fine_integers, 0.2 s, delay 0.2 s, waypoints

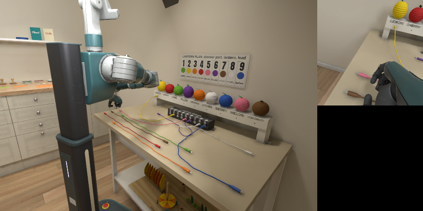R 407 248 57, 17 41 -90, 92 -40 -1, 14, tips 17 26 106, 18 67 107, 6 43 74, -10 40 66, -21 39 59. Base. Camera -493 -642 442, 84 47 -29, 49 -87 2
40734,24808,5693,-23672,-15480,-5470,1412,1743,2605,10616,1766,6700,10724,643,4335,7424,-962,4036,6577,-2108,3948,5931,0,0,0

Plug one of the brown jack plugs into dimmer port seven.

40350,27117,3893,-23036,-16321,-5548,1426,1737,2588,10617,1766,6705,10720,568,4323,7407,-973,3971,6451,-2082,3947,5933,-26,-17,-2
